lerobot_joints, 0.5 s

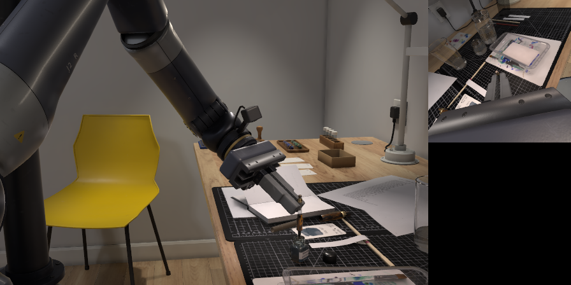R joints -101 52 78 -56 76 129, 145 496 96, 82 0 -58, 0 -100 0, 6. Torso joints 411. Camera 497 -123 341, -63 75 -20, 77 64 -2
{"j1.pos": -101.1, "j2.pos": 51.7, "j3.pos": 78.4, "j4.pos": -55.8, "j5.pos": 75.6, "j6.pos": 129.3, "grip.pos": 5, "t1.pos": 410.8}

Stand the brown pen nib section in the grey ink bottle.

{"j1.pos": -101.0, "j2.pos": 53.1, "j3.pos": 78.3, "j4.pos": -56.1, "j5.pos": 74.8, "j6.pos": 130.5, "grip.pos": 5, "t1.pos": 410.8}
